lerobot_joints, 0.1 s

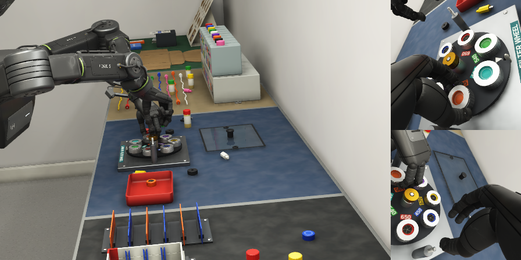R joints 115 37 -112 105 96 -44 20, 524 -47 115, 0 0 -100, 65 76 0, 30, tips 13 18 104, 20 61 106, 6 61 105, -9 34 56, -18 33 50. L joints 106 48 -113 121 73 -42 35, 471 84 37, 0 0 -100, -68 73 0, 29, tips 12 -18 104, 20 -59 106, 5 -60 105, -8 -36 46, -18 -35 42. Torso joints 626. Base. Camera 827 -1699 604, -12 95 -29, 99 10 -7
{"right_j1.pos": 115.2, "right_j2.pos": 36.9, "right_j3.pos": -111.7, "right_j4.pos": 105.4, "right_j5.pos": 95.8, "right_j6.pos": -43.7, "right_j7.pos": 19.7, "right_grip.pos": 37, "right_thumb_x.pos": 12.5, "right_thumb_y.pos": 18.1, "right_thumb_z.pos": 104.4, "right_index_x.pos": 20.2, "right_index_y.pos": 60.8, "right_index_z.pos": 105.7, "right_middle_x.pos": 5.6, "right_middle_y.pos": 60.7, "right_middle_z.pos": 105.2, "right_ring_x.pos": -8.6, "right_ring_y.pos": 33.9, "right_ring_z.pos": 55.5, "right_little_x.pos": -17.7, "right_little_y.pos": 33.0, "right_little_z.pos": 50.3, "left_j1.pos": 106.4, "left_j2.pos": 47.7, "left_j3.pos": -113.4, "left_j4.pos": 121.0, "left_j5.pos": 73.2, "left_j6.pos": -42.2, "left_j7.pos": 34.7, "left_grip.pos": 36, "left_thumb_x.pos": 12.5, "left_thumb_y.pos": -17.9, "left_thumb_z.pos": 104.2, "left_index_x.pos": 19.6, "left_index_y.pos": -59.0, "left_index_z.pos": 105.5, "left_middle_x.pos": 5.3, "left_middle_y.pos": -59.8, "left_middle_z.pos": 105.0, "left_ring_x.pos": -8.1, "left_ring_y.pos": -36.2, "left_ring_z.pos": 46.4, "left_little_x.pos": -18.5, "left_little_y.pos": -35.4, "left_little_z.pos": 42.2, "t1.pos": 625.7, "forward.pos": 0.0, "left.pos": 0.0, "turn_left.pos": 0.0}

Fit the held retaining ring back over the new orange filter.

{"right_j1.pos": 115.2, "right_j2.pos": 36.9, "right_j3.pos": -111.7, "right_j4.pos": 105.4, "right_j5.pos": 95.8, "right_j6.pos": -43.7, "right_j7.pos": 19.7, "right_grip.pos": 37, "right_thumb_x.pos": 11.8, "right_thumb_y.pos": 17.8, "right_thumb_z.pos": 104.5, "right_index_x.pos": 20.2, "right_index_y.pos": 60.7, "right_index_z.pos": 105.8, "right_middle_x.pos": 5.7, "right_middle_y.pos": 60.7, "right_middle_z.pos": 105.3, "right_ring_x.pos": -8.7, "right_ring_y.pos": 33.9, "right_ring_z.pos": 55.7, "right_little_x.pos": -18.0, "right_little_y.pos": 33.1, "right_little_z.pos": 49.5, "left_j1.pos": 106.5, "left_j2.pos": 47.7, "left_j3.pos": -113.4, "left_j4.pos": 121.0, "left_j5.pos": 73.2, "left_j6.pos": -42.2, "left_j7.pos": 34.7, "left_grip.pos": 17, "left_thumb_x.pos": 13.5, "left_thumb_y.pos": -27.9, "left_thumb_z.pos": 102.2, "left_index_x.pos": 18.6, "left_index_y.pos": -54.0, "left_index_z.pos": 104.5, "left_middle_x.pos": 5.3, "left_middle_y.pos": -55.8, "left_middle_z.pos": 104.0, "left_ring_x.pos": -8.2, "left_ring_y.pos": -35.6, "left_ring_z.pos": 46.9, "left_little_x.pos": -18.2, "left_little_y.pos": -35.4, "left_little_z.pos": 42.2, "t1.pos": 625.7, "forward.pos": 0.1, "left.pos": -0.2, "turn_left.pos": 0.0}
